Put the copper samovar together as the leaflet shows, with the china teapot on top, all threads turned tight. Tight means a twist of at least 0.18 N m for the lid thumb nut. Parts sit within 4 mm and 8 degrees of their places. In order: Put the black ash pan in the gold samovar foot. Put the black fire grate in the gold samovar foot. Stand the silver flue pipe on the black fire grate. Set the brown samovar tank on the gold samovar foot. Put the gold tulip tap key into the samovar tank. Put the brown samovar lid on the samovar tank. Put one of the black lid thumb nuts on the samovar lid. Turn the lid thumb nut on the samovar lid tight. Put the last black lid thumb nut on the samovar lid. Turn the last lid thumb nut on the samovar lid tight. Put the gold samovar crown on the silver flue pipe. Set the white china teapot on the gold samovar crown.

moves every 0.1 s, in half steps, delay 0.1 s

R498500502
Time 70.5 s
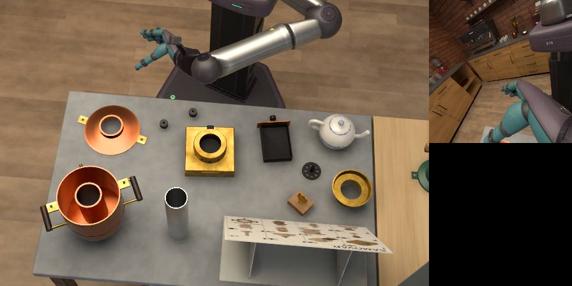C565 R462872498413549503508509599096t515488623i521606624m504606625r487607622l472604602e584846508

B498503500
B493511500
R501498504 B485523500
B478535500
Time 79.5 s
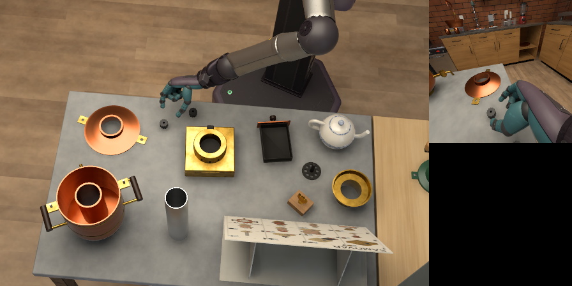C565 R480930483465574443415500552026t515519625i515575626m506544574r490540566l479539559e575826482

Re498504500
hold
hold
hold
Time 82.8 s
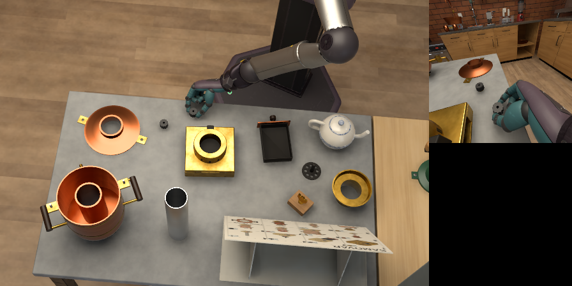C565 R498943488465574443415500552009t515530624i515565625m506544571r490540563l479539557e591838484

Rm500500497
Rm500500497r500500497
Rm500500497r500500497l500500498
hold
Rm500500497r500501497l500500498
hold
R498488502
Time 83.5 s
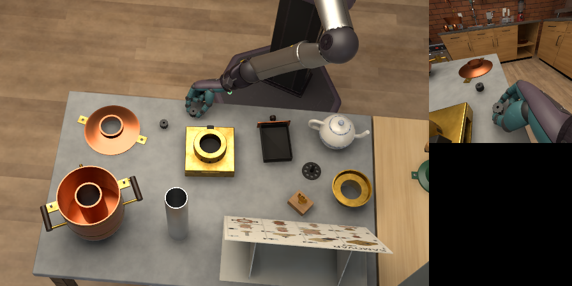C565 R498943488465574443415500552010t515530624i515565625m507544565r490541558l479540552e591838484

R496480503m500501498r500501499l500501499
R487476504
R477480506
R455488512498498500500r499501499l500501500e454494494
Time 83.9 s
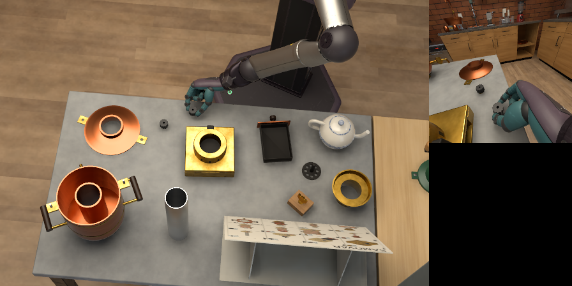C565 R497940489465574443415500553010t515530624i515565625m507545563r490542557l479541551e591836483

R438494517e438502495
R428498519
R432500518
R448506515
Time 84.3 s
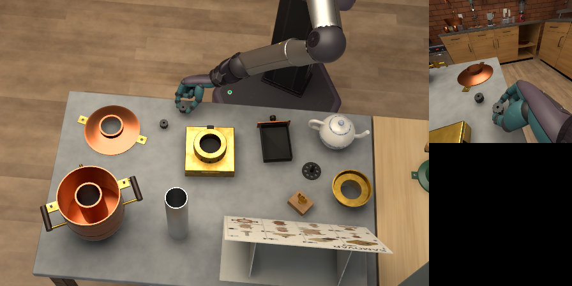C565 R489939490465574442415500552010t515530624i515565625m507545563r490542556l478542551e583836482

R464510513
R479516508
R491518504
R496516503
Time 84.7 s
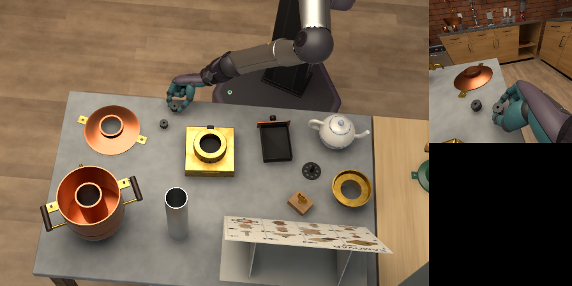C565 R483941492465574442414500552010t515530624i515565625m507545563r490542556l478542551e575837482

hold
hold
hold
hold
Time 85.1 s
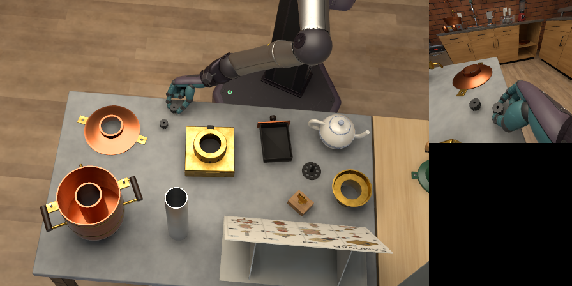C565 R483943492465574442414500552010t515530624i515565625m507545563r490542556l478542551e575839483

Rt500509498i501492498
Rt500499500i500499500
Rt500498500i500502500
Rt500496500i500504500
Rt500490500i500510500m500500502r500499502l500499501
Rt500490500i500510500m500499507r501497503l500499503
Rt500493500i500506500m500499508r500499506l500499503
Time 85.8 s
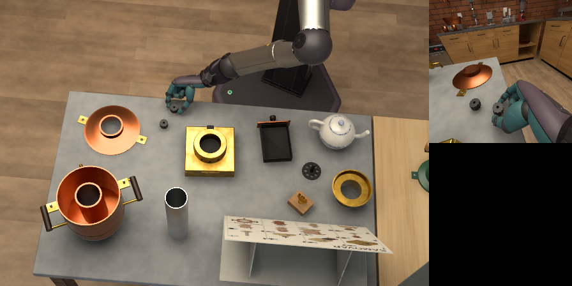C565 R483943492465574442414500552018t515525625i515570626m507545563r490542556l478541551e575839483

Rt500498500m500499507r500499504l501499506
Rm500500505r500500503
Rr500500502l501499504
Rr500500502l500499502
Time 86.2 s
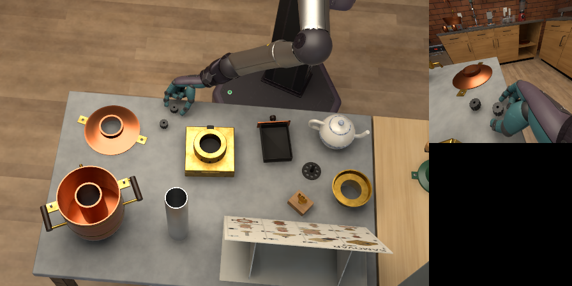C565 R483943492465574442414500552027t515518625i515576626m507543572r490540562l479540557e575839483

Rm500500501r500500502
Rr500500502l500500501
Rr500500502
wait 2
R501476506
R504454511
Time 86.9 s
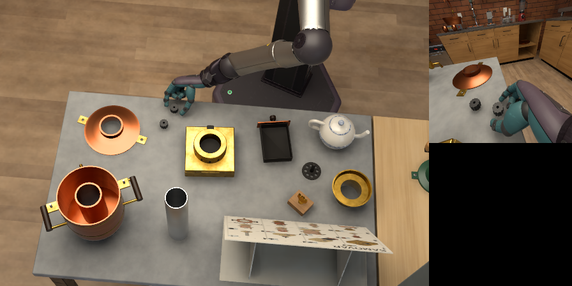C565 R483943492465574442414500552026t515518625i515576626m507544574r490540566l478539560e575839483

R506436513e503442493
R513434514e509440494
R523442506500496500500e518448497
R540452499500492500500e530452497
